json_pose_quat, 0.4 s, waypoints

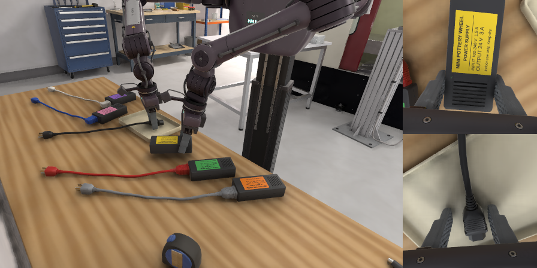R 363 -307 20, -7 5 -100, -61 -79 0, 46. L 449 -114 41, 14 -21 -97, -82 -57 0, 58. Base. Camera 1008 268 472, -75 -42 -50, -51 86 4
{"right": {"position": [0.363, -0.307, 0.020], "rotation": [0.015, -0.946, 0.320, 0.042], "gripper": 0.046}, "left": {"position": [0.449, -0.114, 0.041], "rotation": [0.060, 0.878, -0.462, 0.113], "gripper": 0.058}, "base": [0.000, 0.000, 0.000]}

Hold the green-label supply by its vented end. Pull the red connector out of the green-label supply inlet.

{"right": {"position": [0.363, -0.306, 0.022], "rotation": [0.015, -0.946, 0.320, 0.041]}, "left": {"rotation": [0.061, 0.877, -0.462, 0.115], "gripper": 0.048}}
